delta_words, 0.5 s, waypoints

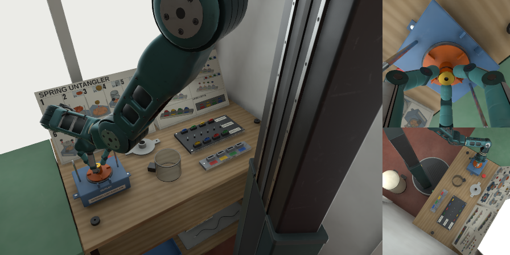R -331 653 652, 0 100 0, -73 0 -69, 25, tips 0 -21 152, 18 10 152, -18 10 152. Base. Camera 759, 0 60 80, 100 0 0

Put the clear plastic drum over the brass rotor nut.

R right 0 tipaway 0 open 51t500472501i524514500m475514500 B500500500
